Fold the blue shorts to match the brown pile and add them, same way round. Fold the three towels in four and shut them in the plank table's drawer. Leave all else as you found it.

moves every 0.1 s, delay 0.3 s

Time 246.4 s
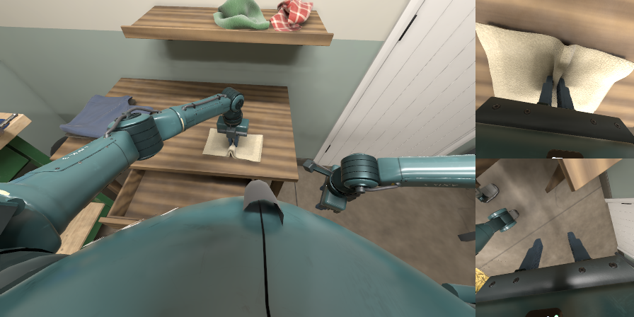C555 R567633303507598516540483590050e625544270 L496644366500600500598500481010e449571311 E506554

L497475498
L496473497
L495470496500499499500
L493468495499498498500
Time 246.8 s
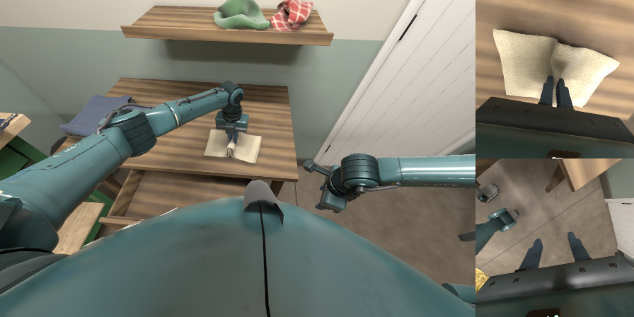C555 R567633303507598516540483590050e625544270 L495635365500600500598500481009e444568312 E506554

L490466493499498497500
L488465491499498496500e473488500
L485470488499498496500
L483477486499498496500
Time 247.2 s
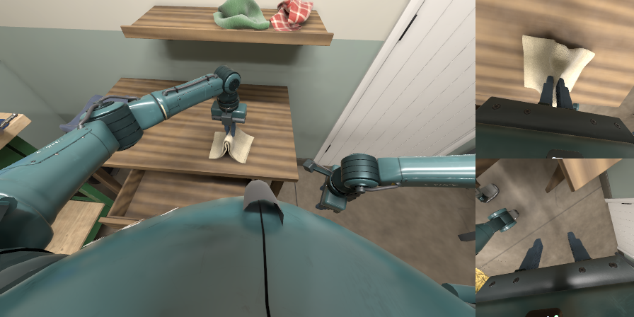C555 R567633303507598516540483590050e625544270 L493623363502600499598498482009e436565313 E506554

L482488484499498496500
L481495482499498495500
L479500479498499495500
L477501476498499495500
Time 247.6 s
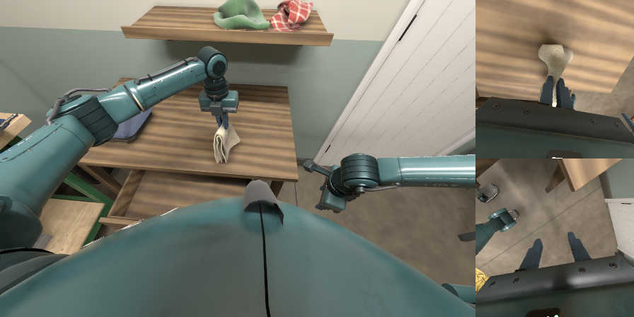C555 R567633303507598516540483590050e625544270 L486611358508600499599492485009e423563310 E506554

L475502473499499495500
L474502471499498495500
L473502469499498495500
L472502469499499494500
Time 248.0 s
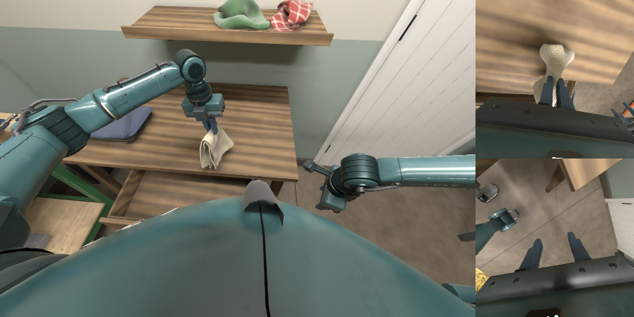C555 R567633303507598516540483590050e625544270 L477611349515599498598485487008e408565303 E506554

L471502469499499494500e462493468
L471503470499499495500
L472503472498499495500
L473504475498499495500
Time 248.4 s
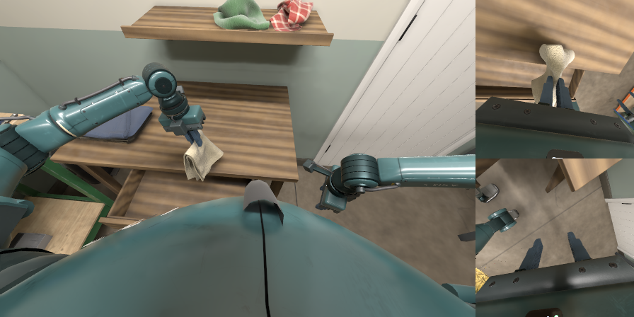C555 R567633303507598516540483590050e625544270 L466612336523597498597477489008e392565290 E506554

L472505477499499494500
L473507477499499494500
L473511479499499494500
L474515481499500493500
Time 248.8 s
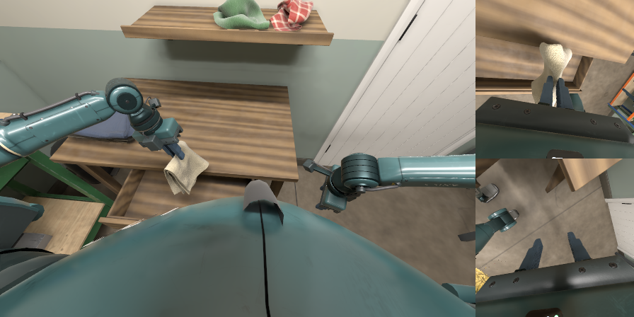C555 R567633303507598516540483590050e625544270 L454613324530595497595470491008e379559275 E506554

L477517486499500493500
L483518491499500494500
L489520496499500496500
L492522499500500497500
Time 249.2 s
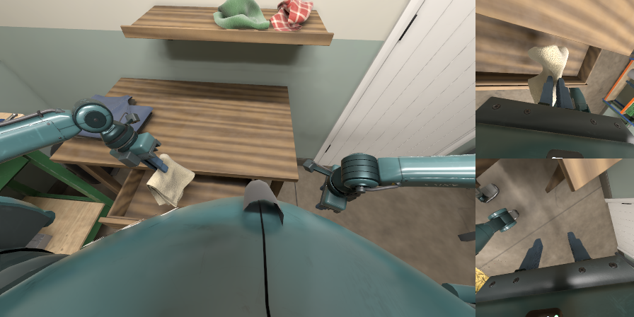C555 R567633303507598516540483590050e625544270 L442618315538592496592461491008e372552262 E506554

L494524500500500497500
L496525500500500497500
L498524500499499497500
L499521500
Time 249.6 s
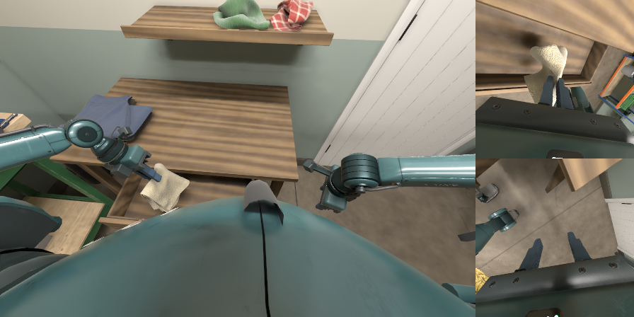C555 R567633303507598516540483590050e625544270 L438626314544590496590456492008e371552260 E506554

L499513500500500499500
hold
L500500500
hold
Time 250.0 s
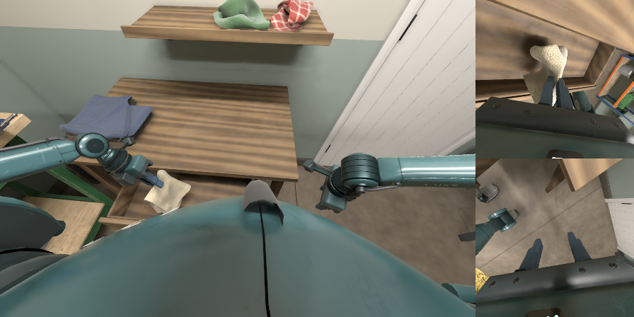C555 R567633303507598516540483590050e625544270 L437636314546589495588454492008e372556261 E506554

hold
hold
hold
hold
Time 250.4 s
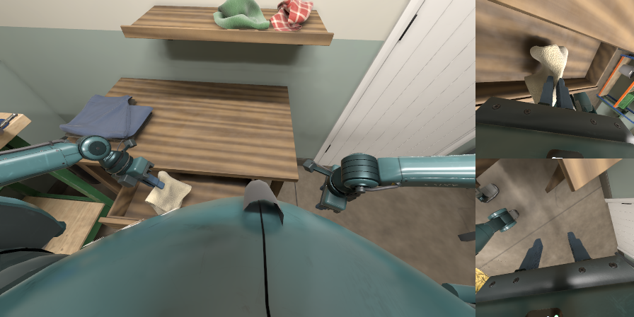C555 R567633303507598516540483590050e625544270 L437637314546589495588453492008e372556261 E506554

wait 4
L502506500500500499500
L503512501500500498500
L504516500
L503516500500500498500
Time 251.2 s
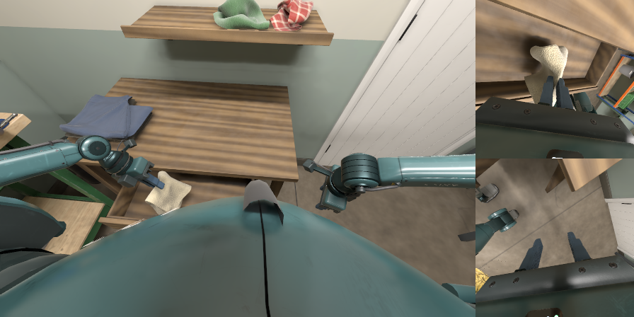C555 R567633303507598516540483590050e625544270 L437638314547588495588453492008e373556261 E506554

L502515500500500497500
L501514500
L498511500
L493508501
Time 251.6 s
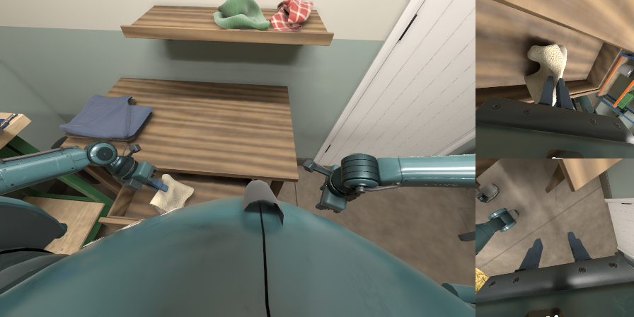C555 R567633303507598516540483590050e625544270 L438644314549587495587451492008e374560262 E506554

L486506502500500499500
L480506502
L476506502
L475506503
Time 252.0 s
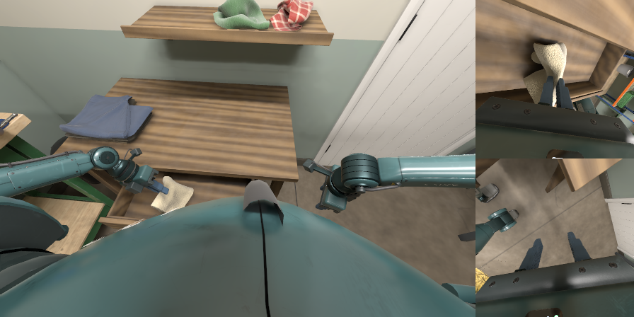C555 R567633303507598516540483590050e625544270 L435648314550587495586450492008e374562262 E506554

L477508503500500501500
L480510502501500503500
L482513501501500504500
L482515502500499504500e502502504
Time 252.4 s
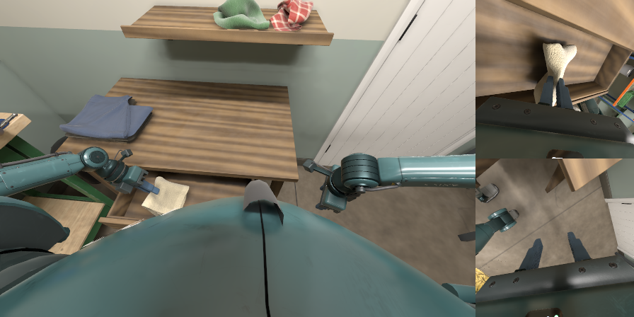C555 R567633303507598516540483590050e625544270 L425651315549587495586450492008e374561261 E506554

L483516502500500503500
L484515502501500504500
L485515501501500505500
L486515501500500505500
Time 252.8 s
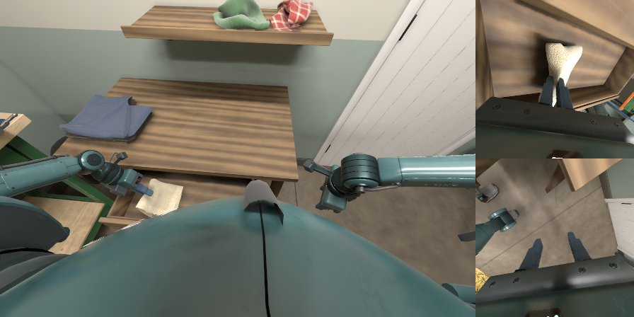C555 R567633303507598516540483590050e625544270 L417657316545589496589455492008e374562262 E506554

L487515501500500506500
L488515501501500506500
L489514502501500505500
L489513501500500505500
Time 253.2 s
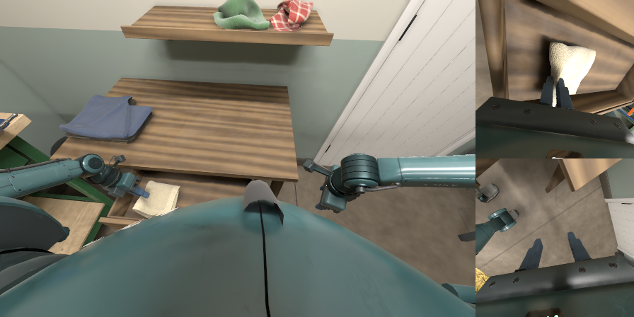C555 R567633303507598516540483590050e625544270 L411663316538592496592462491008e376565263 E506554

L491512501500500505500
L493510501501500505500
L496506500
hold
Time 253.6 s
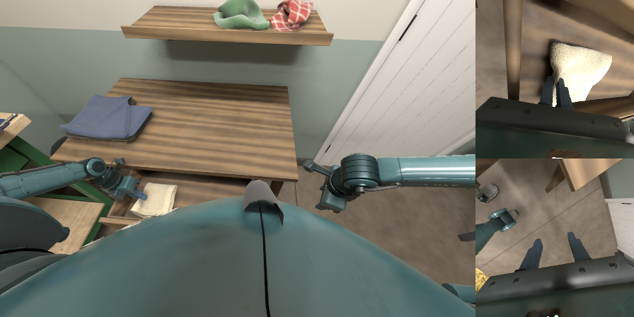C555 R567633303507598516540483590050e625544270 L407669317531595497594469491008e377567264 E506554

hold
L498503500
L497500500500500501521
L495495500
L492490500500499501524
